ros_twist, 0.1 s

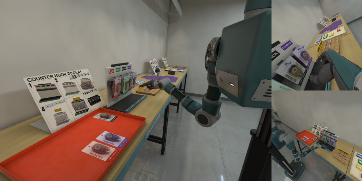R 437 -579 140, 92 -19 -33, -21 -98 -1, 32, tips 15 14 124, 15 80 125, 6 43 74, -10 41 66, -21 39 59. Base. Camera 303 456 400, 17 -94 -28, -98 -19 2

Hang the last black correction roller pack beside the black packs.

twist: {linear: {x: 0.073, y: 0.245, z: -0.025}, angular: {x: 0.27, y: 0.83, z: -0.04}}
gripper: {position: 0.032}
thumb: {thumb_x: 0.000, thumb_y: 0.000, thumb_z: 0.000}
index: {index_x: 0.000, index_y: 0.000, index_z: 0.000}
middle: {middle_x: 0.000, middle_y: 0.000, middle_z: 0.000}
ring: {ring_x: 0.000, ring_y: 0.000, ring_z: 0.000}
little: {little_x: 0.000, little_y: 0.000, little_z: 0.000}
cmd_vel: {linear: {x: 0.000, y: 0.000}, angular: {z: 0.00}}
